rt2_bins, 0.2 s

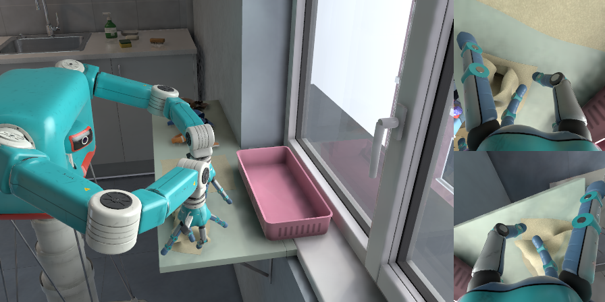R 446 -215 31, -1 0 -100, -50 86 0, 18, tips 0 -16 123, 95 0 110, 0 16 123, -96 0 108. L 470 -13 32, 0 0 -100, 40 92 0, 18, tips 0 16 123, 92 0 112, 0 -15 123, -90 0 114. Base. Camera 465 -1093 768, 7 88 -47, 100 -8 -1

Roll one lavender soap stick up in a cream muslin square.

0 128 128 119 128 128 128 219 128 128 128 128 128 128 128 128 128 128 128 128 128 128 120 128 128 128 219 128 128 128 128 128 128 128 128 128 128 128 128 128 128 128
